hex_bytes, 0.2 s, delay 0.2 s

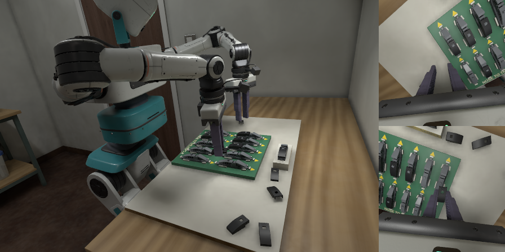R 53 336 612, 4 100 9, -30 9 -95, 20. L 183 336 876, 0 100 -1, -80 0 -59, 33. Base. Camera 426, -5 37 93, 99 12 0

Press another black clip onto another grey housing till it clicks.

8406FE88285A81D8CAFFF63D73E87F7FC7E8B57BD4800800800
